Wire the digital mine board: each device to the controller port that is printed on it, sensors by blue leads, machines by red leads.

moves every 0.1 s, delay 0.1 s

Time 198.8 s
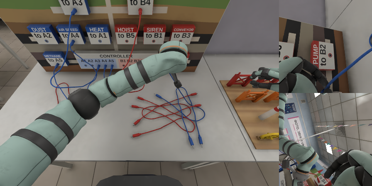C554 R577565305432550553439421496007t515526590i515554591m505536562e626517227 L528588348469586539430507429000t514469590i517455592m505462553e458573295 E500541

L501445492503503496500t501491496i500509495e493457513
L501444493503503496500t501490495i500509494e494459509
L501444493504503495500t502489494i499510493e498465505
L501445493504503495500
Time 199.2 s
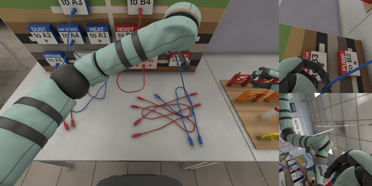C554 R577565305432550553439421496007t515526590i515554591m505536562e626517227 L529567346475586545428514432000t515468590i519456592m505462553e455559298 E500541

L501445493504504495500
L500445493504504495500
L500445494505504495500
L500445494505504495500
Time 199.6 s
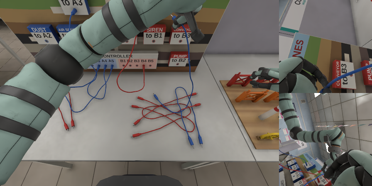C554 R577565305432550553439421496007t515526590i515554591m505536562e626517227 L530543343484585551425523438000t514468590i517455591m505462553e455546299 E500541

L500445493504504494500
L500445493504504494500
L500445494505504495500
L500445494505504494500
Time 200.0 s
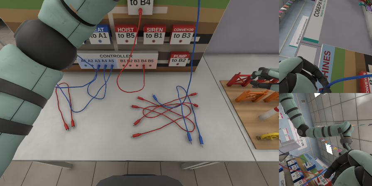C554 R577565305432550553439421496007t515526590i515554591m505536562e626517227 L531519341494582557424533444000t514468590i517455591m505462553e457534298 E500541

L500445494504504494500
L499445493504504494500
L496446493504504494500
L489448493504503494500
